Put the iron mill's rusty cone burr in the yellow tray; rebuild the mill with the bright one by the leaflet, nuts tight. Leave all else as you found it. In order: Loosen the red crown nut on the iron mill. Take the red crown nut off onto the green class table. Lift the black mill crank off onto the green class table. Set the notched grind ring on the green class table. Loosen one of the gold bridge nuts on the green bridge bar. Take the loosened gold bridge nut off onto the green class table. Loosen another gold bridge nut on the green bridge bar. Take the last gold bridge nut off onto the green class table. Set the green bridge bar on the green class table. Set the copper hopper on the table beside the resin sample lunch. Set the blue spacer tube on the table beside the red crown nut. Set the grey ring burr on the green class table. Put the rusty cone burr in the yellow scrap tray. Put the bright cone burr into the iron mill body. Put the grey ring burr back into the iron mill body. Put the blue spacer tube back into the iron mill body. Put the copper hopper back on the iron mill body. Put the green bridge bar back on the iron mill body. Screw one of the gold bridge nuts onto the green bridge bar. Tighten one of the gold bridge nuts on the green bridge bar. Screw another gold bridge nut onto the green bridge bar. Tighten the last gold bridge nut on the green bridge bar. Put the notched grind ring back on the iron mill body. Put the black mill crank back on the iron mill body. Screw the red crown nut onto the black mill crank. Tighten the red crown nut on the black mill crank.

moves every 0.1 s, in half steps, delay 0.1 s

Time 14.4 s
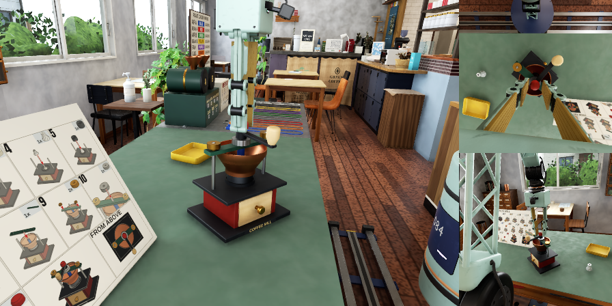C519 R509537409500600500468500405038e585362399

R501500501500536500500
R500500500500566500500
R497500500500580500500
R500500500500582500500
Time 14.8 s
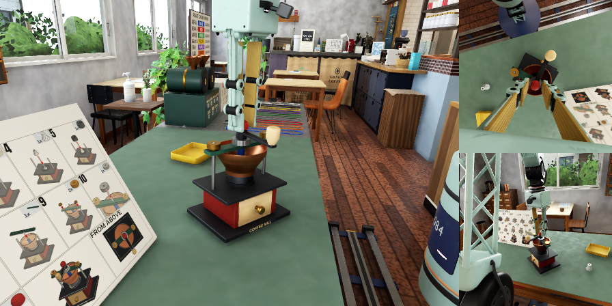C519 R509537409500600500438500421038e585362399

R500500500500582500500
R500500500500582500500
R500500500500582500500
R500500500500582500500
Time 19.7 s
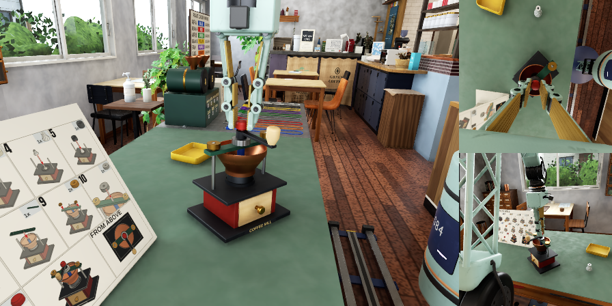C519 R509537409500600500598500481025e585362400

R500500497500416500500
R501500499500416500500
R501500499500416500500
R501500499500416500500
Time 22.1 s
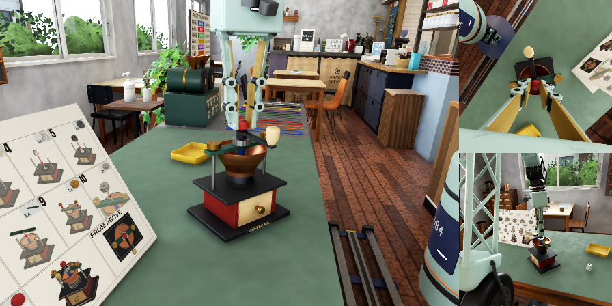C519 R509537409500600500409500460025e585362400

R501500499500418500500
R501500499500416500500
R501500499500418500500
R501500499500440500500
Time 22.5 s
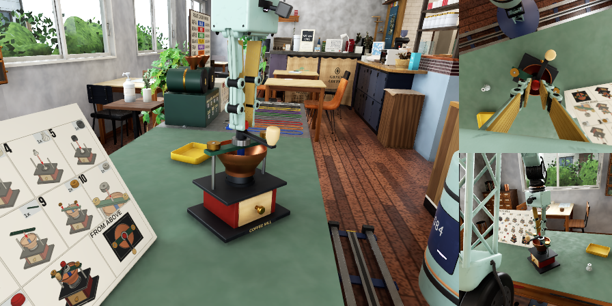C519 R509537409500600500450500414025e585362400

R501500499500472500500
hold
hold
R501500499500500500513
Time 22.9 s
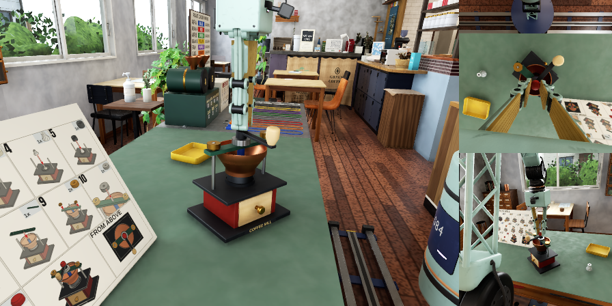C519 R509537409500600500468500405025e585362400

hold
hold
hold
hold
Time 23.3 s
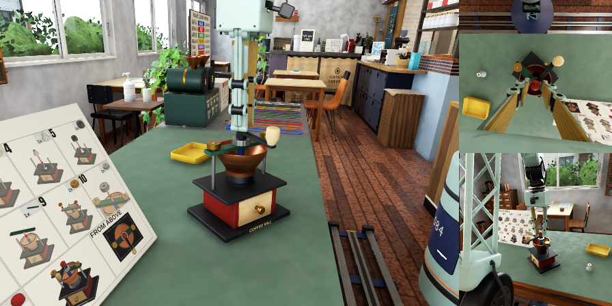C519 R509537409500600500468500405039e585362400

hold
R500500500500508500500
R499500501500538500500
R500500500500568500500
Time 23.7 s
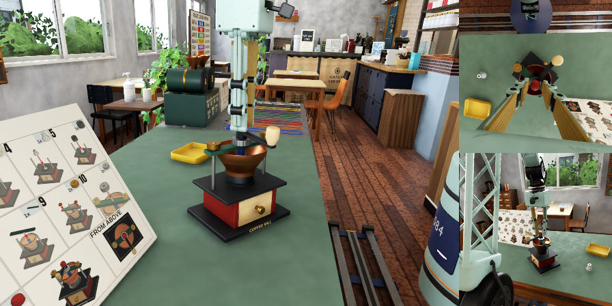C519 R509537409500600500463500407038e585362399

R500500500500582500500
R500500500500584500500
R500500500500584500500
R500500500500582500500
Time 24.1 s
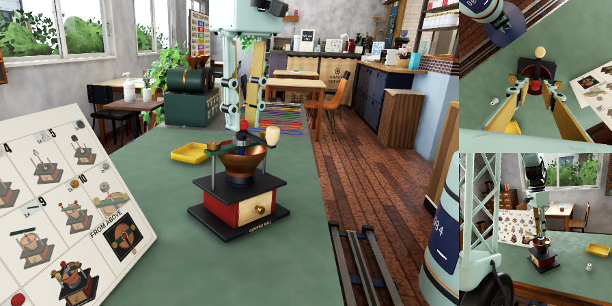C519 R509537409500600500416500446038e585362400

R500500500500582500500
R500500500500582500500
R499500499500580500500
R500500500500582500500
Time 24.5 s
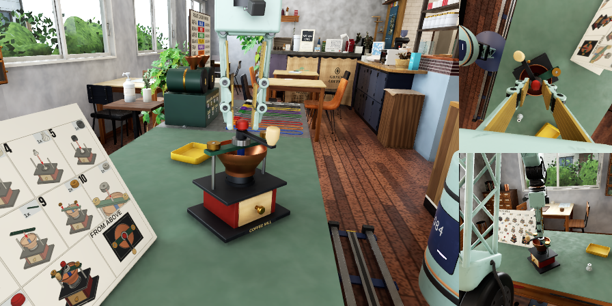C519 R509537409500600500400500505038e585362400

R500500500500582500500
R500500500500582500500
R500500500500582500500
R500500500500582500500
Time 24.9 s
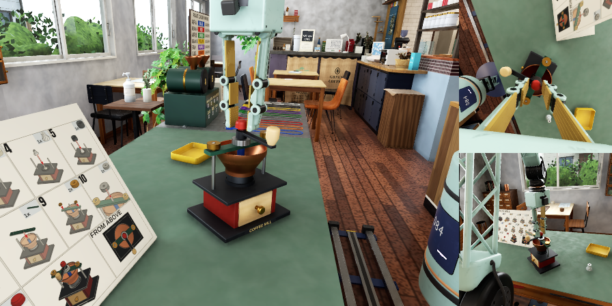C519 R509537409500600500422500563038e585362400

R500500500500582500500
R500500500500582500500
R500500500500580500500
R500500500500580500500
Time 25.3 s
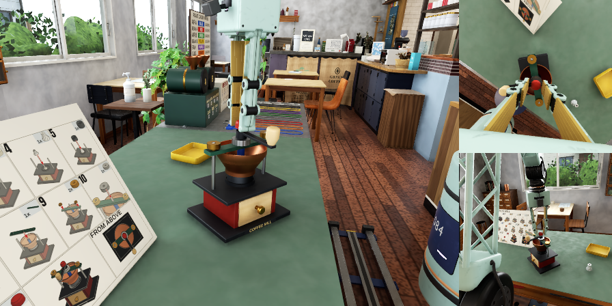C519 R509537409500600500473500596038e585362400

R500500500500582500500
R500500500500584500500
R500500500500582500500
R500500500500582500500
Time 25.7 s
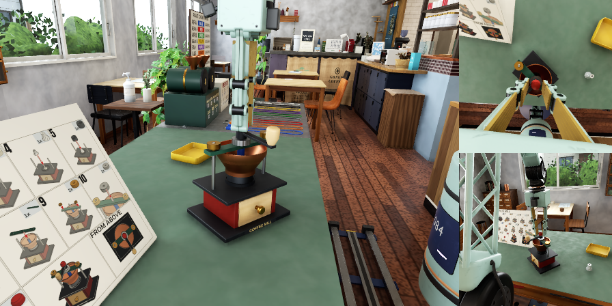C519 R509536409500600500535500594038e585362400

R500500500500582500500
R500500500500582500500
R500500500500582500500
R500500500500582500500
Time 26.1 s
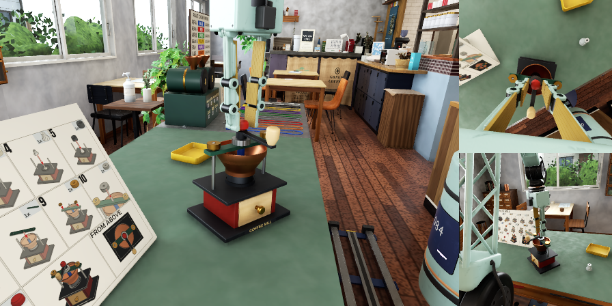C519 R509537409500600500583500556038e585362399

R500500500500582500500
R500500500500582500500
R500500500500582500500
R500500500500580500500
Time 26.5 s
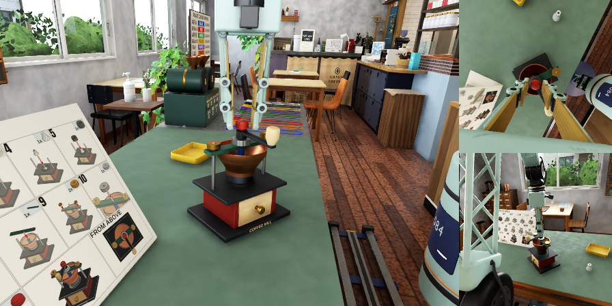C519 R509537409500600500600500497038e585362399

R500500500500580500500
R500500500500582500500
R500500500499582501500
R500500500499582501500
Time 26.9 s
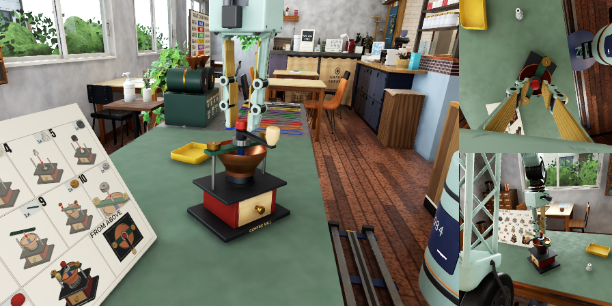C519 R509537409500600500579500439038e585362399

R500500500500578500500
R500500500500550500500
R500500500500518500500
hold
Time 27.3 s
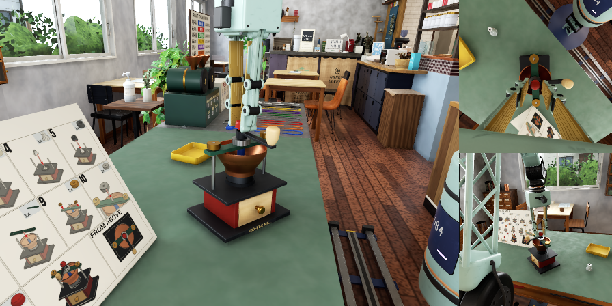C519 R509537409500600500544500410038e585362400

R499500499500500500462
hold
R500500500
hold
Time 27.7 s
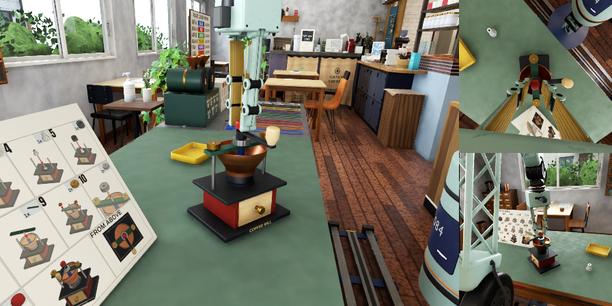C519 R509537409500600500544500410031e585362400

hold
hold
R501500499500496500500
R501500499500468500500
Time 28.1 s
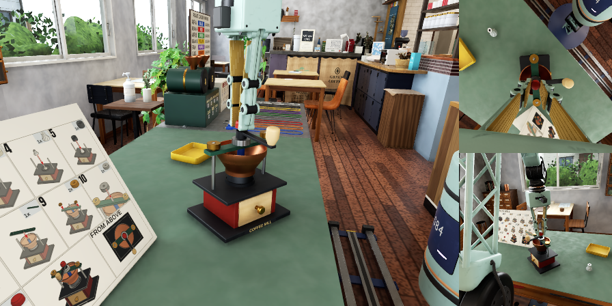C519 R509537409500600500544500410025e585362400

R501500499500436500500
R501500499500420500500
R501500499500418500500
R501500499500416500500
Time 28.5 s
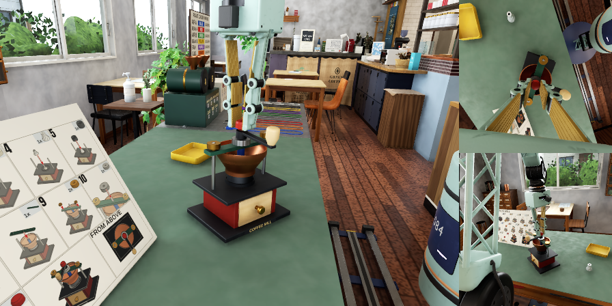C519 R509537409500600500580500440025e585362400

R501500499500416500500
R501500499500416500500
R501500499500416500500
R501500499500416500500
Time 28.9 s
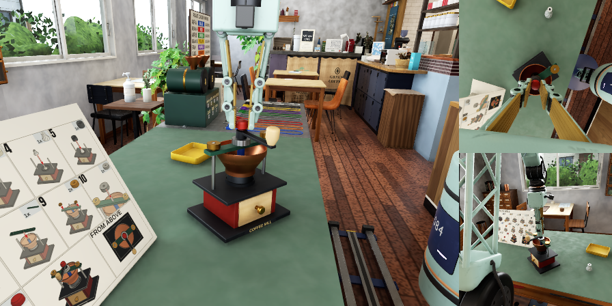C519 R509537409500600500600500498025e585362400

R501500499500416500500
R501500499500416500500
R501500499500416500500
R501500499500416500500
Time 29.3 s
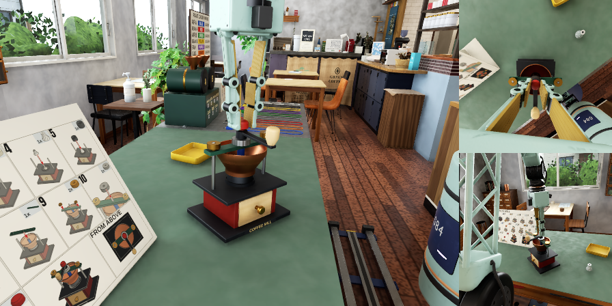C519 R509536409500600500582500557025e585362400

R501500499500418500500
R501500499500418500500
R500500497500416500500
R500500497500416500500
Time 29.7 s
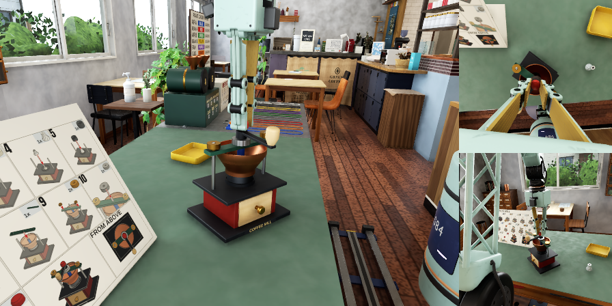C519 R509536409500600500534500594025e585362400

R500500497500416500500
R501500499500418500500
R500500497500416500500
R500500497500416500500
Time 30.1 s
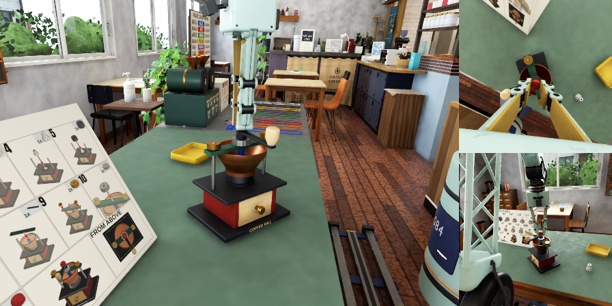C519 R509536409500600500473500596025e585362400

R500500497500416500500
R500500497500418500500
R500500497500418500500
R500500497500416500500
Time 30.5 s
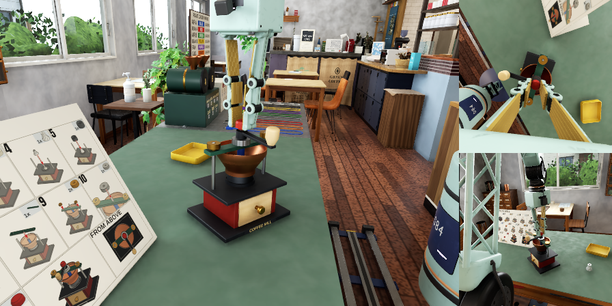C519 R509536409500600500422500562025e585362400

R500500497500416500500
R500500497500416500500
R500500497500416500500
R500500497500416500500
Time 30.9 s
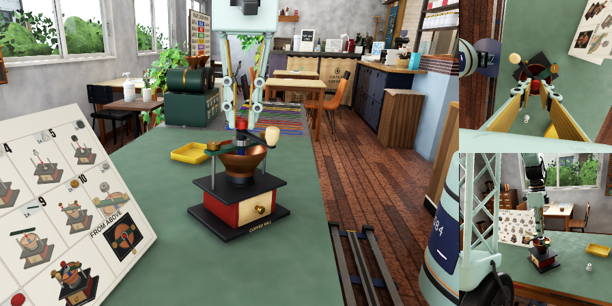C519 R509536409500600501400500504025e585362399

R500500497499416499500
R500500497499416499500
R501500499500416500500
R501500499500416500500
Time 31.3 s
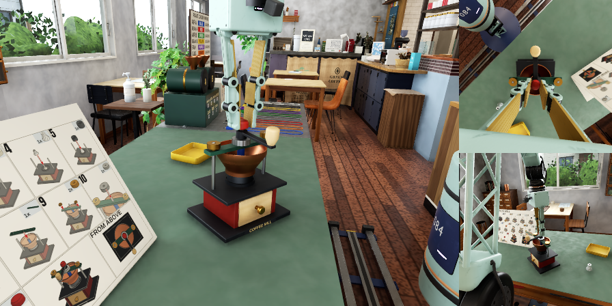C519 R509536409500600500417500445025e585362400

R501500499499418499500
R500500497500418500500
R503500497500440500500
hold
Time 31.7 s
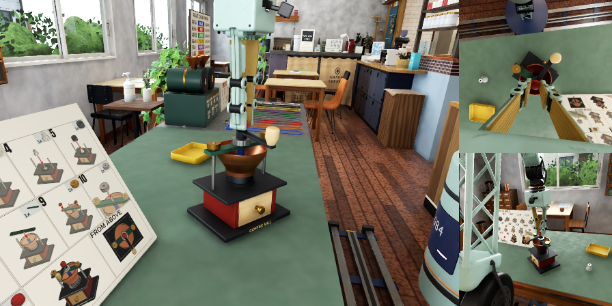C519 R509536409500600501463500407025e585362399

R501500499
hold
R501500499499498499513
hold
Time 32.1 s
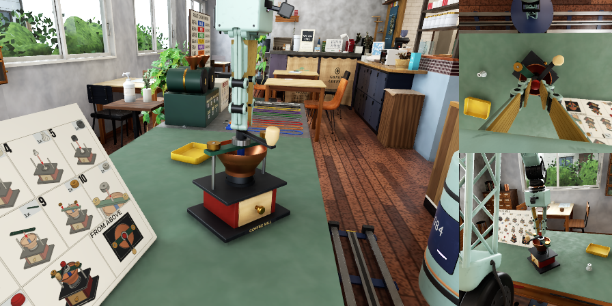C519 R509536409500600500467500406025e585362400

hold
hold
R500500500500502500500
R500500500500526500500
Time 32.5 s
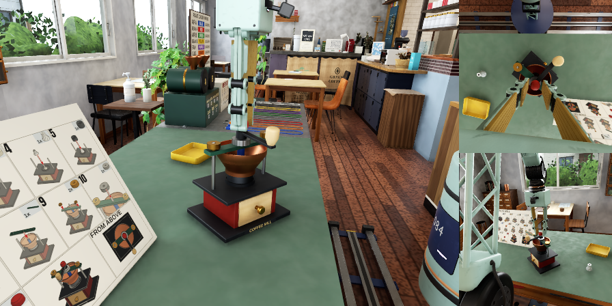C519 R509536409500600500468500405039e585362400

R500500500500558500500
R500500500500578500500
R500500500500584500500
R500500500500582500500
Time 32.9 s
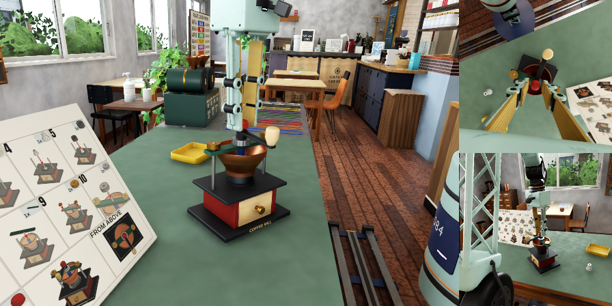C519 R509536409500600500430500429038e585362400

R500500500500582500500
R500500500500582500500
R500500500500582500500
R500500500500584500500
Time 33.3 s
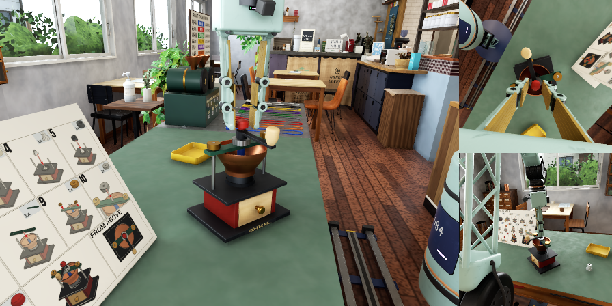C519 R509536409500600500401500483038e585362400

R500500500500584500500
R500500500500582500500
R500500500500582500500
R500500500500582500500
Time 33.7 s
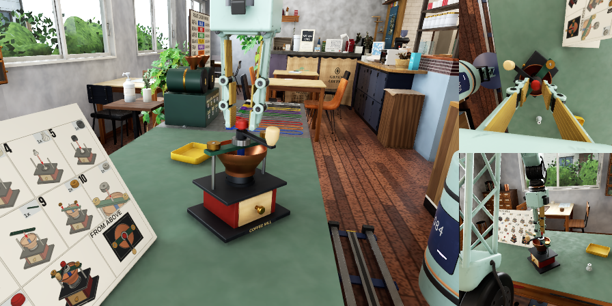C519 R509536409500600500411500545038e585362400

R500500500500582500500
R500500500500582500500
R500500500500582500500
R500500500500582500500
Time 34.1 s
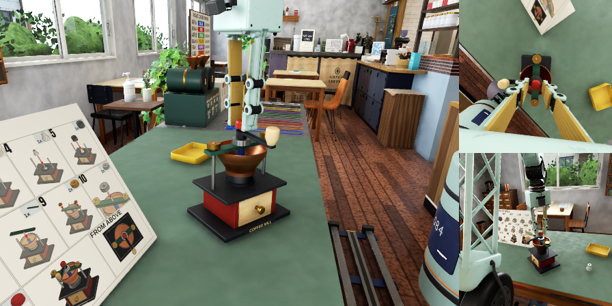C519 R509536409500600500454500589038e585362400

R500500500500582500500
R500500500500582500500
R500500500500582500500
R500500500499558499500
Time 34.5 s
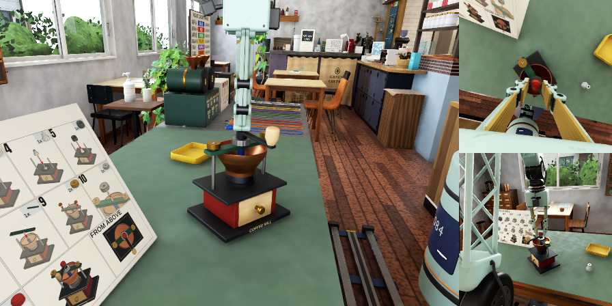C519 R509536409500600500515500599038e585362399

hold
R500500500500504500500
R500500500500500500462
hold
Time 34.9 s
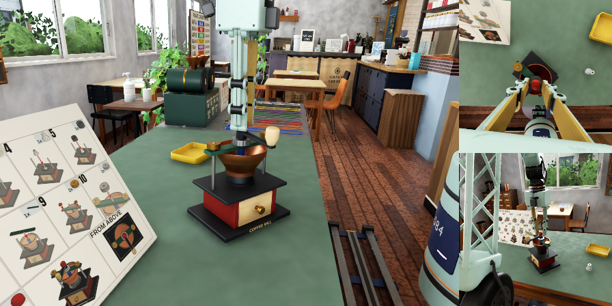C519 R509536409500600500533500594039e585362400

R500500500
hold
R501500499500498500500
R501498499500476500500
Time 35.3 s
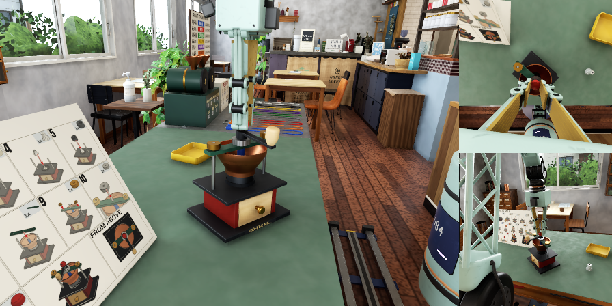C519 R509536409500600500533500594025e585362400

R501498499500446500500
R501498499500428500500
R500498497500422500500
R500498497500422500500
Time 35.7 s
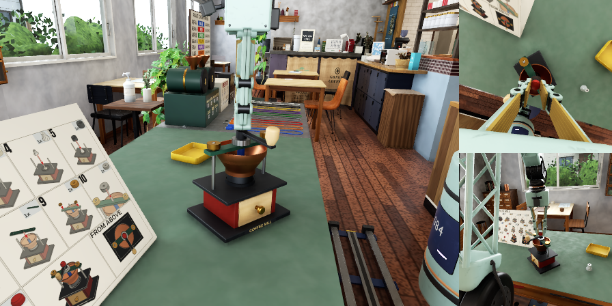C519 R509536409500600500493500600025e585362400

R500498497500424500500
R501498499499424501500
R500498497500422500500
R500498497500422500500
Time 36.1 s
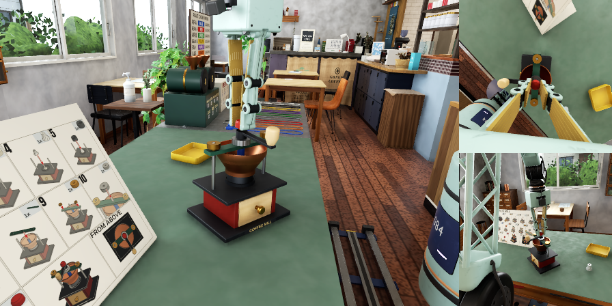C519 R509536409500600500440500580025e585362400

R500498497500422500500
R500498497499424501500
R500498497500424500500
R500498497500422500500
